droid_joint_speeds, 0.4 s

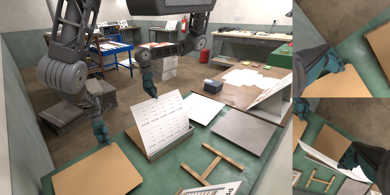R joints 9 19 -79 108 31 -96 87, 64 26 1059, -83 4 -56, 55 -13 -82, 0, tips 15 39 126, 16 53 126, 6 44 66, -10 42 59. L joints -9 34 -41 74 33 -64 27, 131 303 857, -82 3 -57, -57 -6 82, 0, tips 15 -39 125, 16 -53 126, 7 -44 75, -10 -40 66. Torso joints 723. Base. Camera -438 484 1465, 67 -53 -51, -64 -77 -4

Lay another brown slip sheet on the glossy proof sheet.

[0.19, -0.19, 0.10, -0.75, 0.14, 0.37, -0.39, 1.00, 0.000, 0.000, 0.000, 0.000, 0.000, 0.000, 0.000, 0.000, 0.000, 0.000, 0.000, 0.000, -0.14, 0.19, 0.06, 0.41, 0.02, -0.17, 0.13, 1.00, 0.000, -0.006, -0.002, 0.000, 0.004, 0.000, 0.000, 0.000, 0.000, 0.000, 0.000, 0.000, 0.000, 0.000, 0.000, 0.000]
